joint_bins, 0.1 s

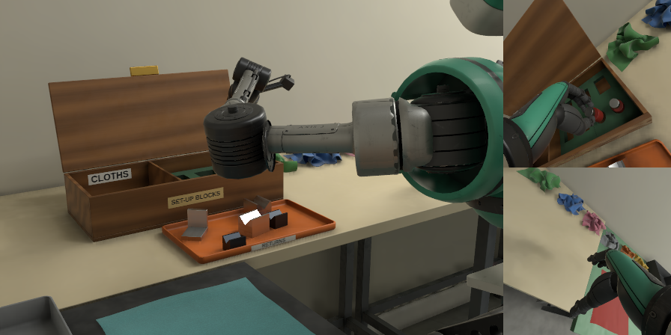R joints 34 120 -24 132 90 -43 39, 435 -347 135, 0 0 -100, 100 0 0, 96, tips 15 -12 123, 21 106 124, 4 106 125, -13 107 122, -28 104 102. L joints 91 48 -71 89 59 -73 42, 650 229 112, 0 0 -100, -100 -3 0, 12, tips 15 -33 124, 24 -61 125, 6 -60 125, -10 -42 56, -22 -42 51. Torso joints 198. Base. Camera -450 815 434, 84 -48 -27, -50 -87 -1

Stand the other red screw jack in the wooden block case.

128 128 128 128 128 128 128 255 128 128 128 128 128 128 128 128 128 128 128 128 128 128 128 129 128 126 127 129 129 128 0 128 128 128 128 128 128 128 128 128 128 128 128 128 128 128 128 128 128 128
